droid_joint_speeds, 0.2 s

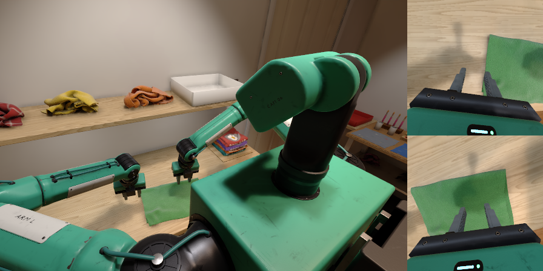R joints 101 20 -121 108 -102 64 -74, 547 -60 94, 21 -6 -98, -25 -97 0, 41. L joints 89 43 -107 112 68 -65 61, 573 168 97, 27 -8 -96, -26 -97 1, 41. Torso joints 634. Base. Camera -68 298 757, 70 -51 -51, -56 -83 7

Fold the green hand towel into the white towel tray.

[-0.14, -0.03, 0.12, -0.51, 0.49, -0.02, -0.68, 0.59, -0.05, -0.02, -0.02, 0.42, -0.32, -0.14, 0.55, 0.59, 0.001, 0.000, 0.000, 0.00]
